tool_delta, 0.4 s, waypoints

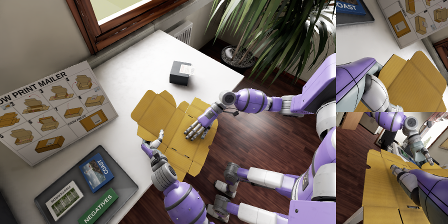R 190 763 351, -23 96 -15, -73 -27 -62, 30, tips 55 104 74, 29 142 99, 8 156 98, -16 149 93. L -40 659 293, 28 22 94, 85 -52 -13, 47, tips 15 -16 125, 21 -79 125, 4 -77 125, -12 -78 122. Base. Camera 1464, 2 85 52, 100 -3 0

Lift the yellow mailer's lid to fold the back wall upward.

R498496509507510504485t500499500i495496504m496491509r496493508 L496528490494491528499t500500500i500501500m500500500r500500500 B500500500
